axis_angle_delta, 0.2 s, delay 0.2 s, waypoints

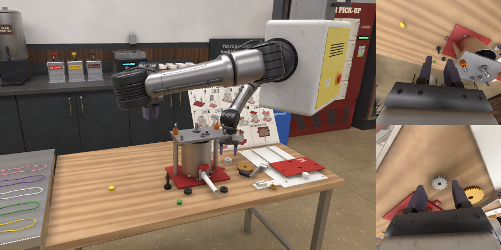R 346 -110 49, 0 0 -100, -87 -50 0, 55. L 501 250 289, -1 0 -100, -34 -94 0, 29. Base. Camera -325 1006 631, 61 -73 -33, -77 -64 1

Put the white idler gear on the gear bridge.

right position: -0.4 0.3 -2.9; gripper: 4.3
left position: 0.0 0.0 0.0; rotation: 0.03 -0.69 -0.73 0.7; gripper: 2.9
base: 0.0 0.0 0.0
